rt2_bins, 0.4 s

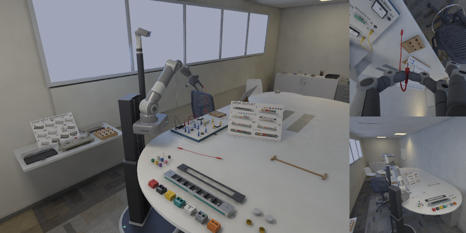R 346 703 295, 60 22 -77, -36 93 -2, 4, tips 0 -16 159, 30 95 176, 0 11 161, -30 95 176. Base. Camera 686 -1408 798, -27 90 -35, 96 28 -2

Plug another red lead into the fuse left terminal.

0 128 128 128 128 128 128 255 128 128 128 128 128 128 128 128 128 128 128 128 128 128 128
